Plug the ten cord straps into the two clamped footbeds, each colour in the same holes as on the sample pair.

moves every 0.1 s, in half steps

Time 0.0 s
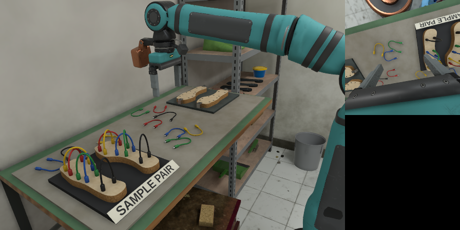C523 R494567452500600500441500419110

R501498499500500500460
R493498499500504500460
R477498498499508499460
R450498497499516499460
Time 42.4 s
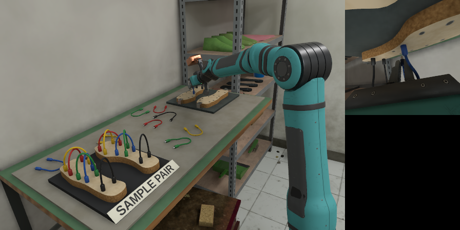C523 R521607590457555572414500449010

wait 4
R500502497
R501506496
R501510496
R500512497
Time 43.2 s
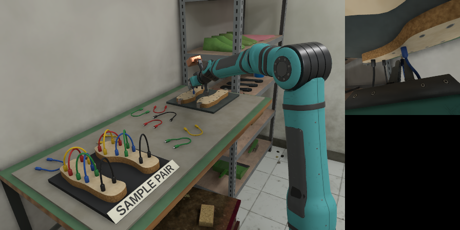C523 R521608590457555572414499449010

R500516500
R499522501499500499500
R499526501496500496500
R499532504493500493500
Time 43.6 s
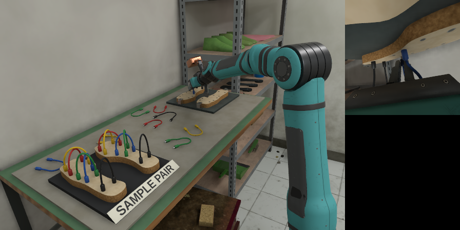C523 R521609590457555572414499449010

R497536506491500492500
R496534507491500495500
R496524504
R496520504
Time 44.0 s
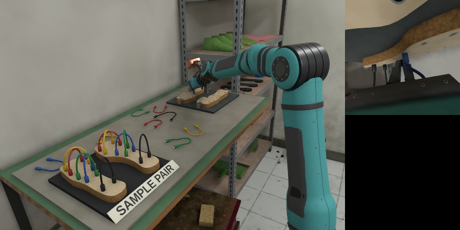C523 R521611590459559570414500450010

R496512502503498500500
R499504499506498503500
R499502499507498504500
hold
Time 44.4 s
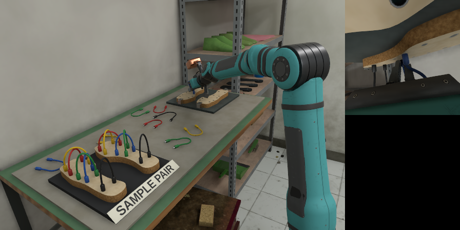C523 R521611590458557571414500450010

hold
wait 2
R499498499
R500496497501500501500
hold
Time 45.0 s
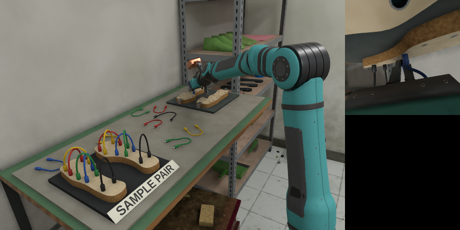C523 R521611590458557571413499450010

hold
hold
hold
R500496497503498500512
hold
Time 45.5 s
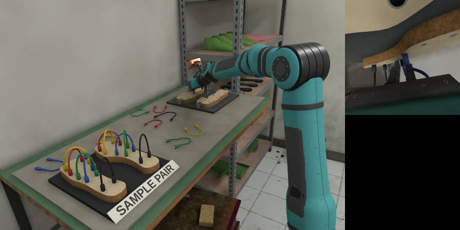C523 R521611590459557571413499450022

R500496497
hold
R500496492500500500500
R504490487
